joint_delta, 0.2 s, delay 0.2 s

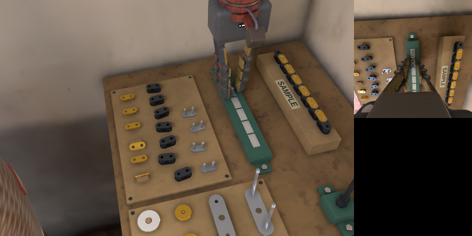R joints 7 36 26 88 0 29 -72, 618 -75 804, -1 0 -100, 90 -43 -1, 23. Torso joints 245. Base. Camera 249 -407 1281, 37 53 -76, 78 -62 -6

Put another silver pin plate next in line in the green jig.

R500482496509500513511500
